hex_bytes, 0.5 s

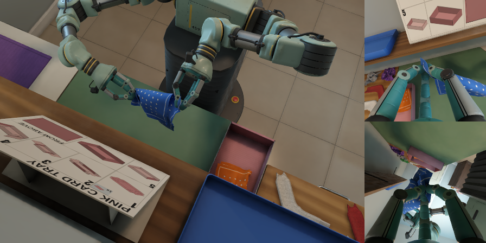R -150 973 512, 81 40 -43, 49 -6 87, 0, tips 0 -8 147, 7 5 147, -6 1 146. L 20 810 399, -43 33 -84, -89 -27 36, 0, tips 0 6 148, 3 -7 148, -7 -4 148. Base. Camera 1191, 3 92 39, 100 -3 0

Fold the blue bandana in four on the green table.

82C7E78B5774708733C3280080080080080080080080080083185182E812ABEAB0B40800800800800800800800800800800800800
